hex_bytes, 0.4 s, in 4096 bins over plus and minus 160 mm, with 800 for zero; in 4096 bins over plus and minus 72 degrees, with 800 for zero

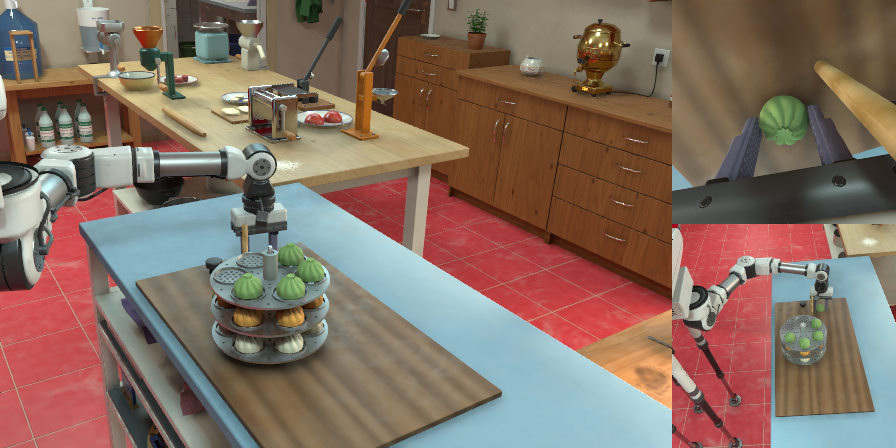R -142 672 1328, 0 100 -1, -92 0 -40, 47. Base. Camera 706, 1 40 92, 100 -4 0

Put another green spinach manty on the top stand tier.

80480163780080080099D800800800
